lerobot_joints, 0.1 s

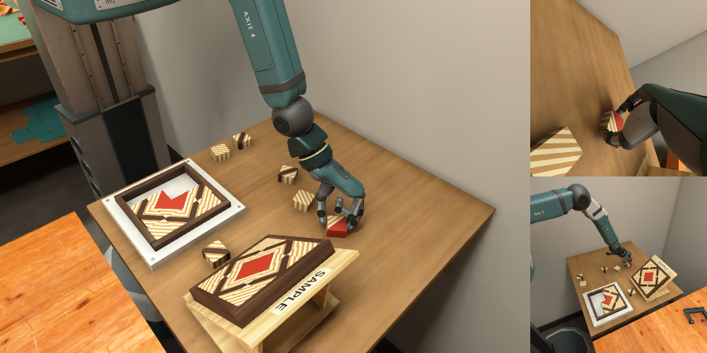R joints -6 78 79 -16 -25, 691 69 23, 12 -24 -96, 90 44 0, 21, tips 15 21 124, 16 71 125, 6 44 65. Torso joints 899. Base. Camera 913 -381 575, -51 54 -67, 73 68 0
{"j1.pos": -6.3, "j2.pos": 77.6, "j3.pos": 79.0, "j4.pos": -16.3, "j5.pos": -24.9, "grip.pos": 22, "thumb_x.pos": 15.3, "thumb_y.pos": 21.5, "thumb_z.pos": 123.8, "index_x.pos": 15.5, "index_y.pos": 71.5, "index_z.pos": 124.9, "middle_x.pos": 6.4, "middle_y.pos": 44.2, "middle_z.pos": 64.7, "t1.pos": 899.0, "forward.pos": 0.0, "left.pos": 0.0, "turn_left.pos": 0.0}

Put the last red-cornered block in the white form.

{"j1.pos": -5.7, "j2.pos": 77.6, "j3.pos": 78.1, "j4.pos": -13.8, "j5.pos": -16.1, "grip.pos": 6, "thumb_x.pos": 15.6, "thumb_y.pos": 27.0, "thumb_z.pos": 123.0, "index_x.pos": 16.1, "index_y.pos": 66.3, "index_z.pos": 124.0, "middle_x.pos": 6.4, "middle_y.pos": 44.3, "middle_z.pos": 64.7, "t1.pos": 898.9, "forward.pos": 0.0, "left.pos": 0.0, "turn_left.pos": 0.0}
